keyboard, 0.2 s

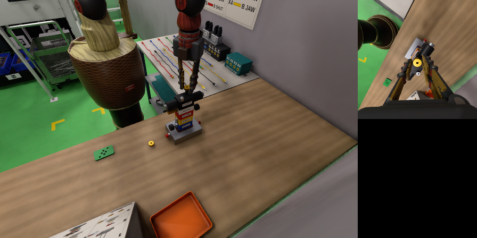R 32 381 520, 1 100 -1, 90 -1 -43, 31. Base. Camera 650, 0 74 67, 100 0 0

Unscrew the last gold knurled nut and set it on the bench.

> w1 e23
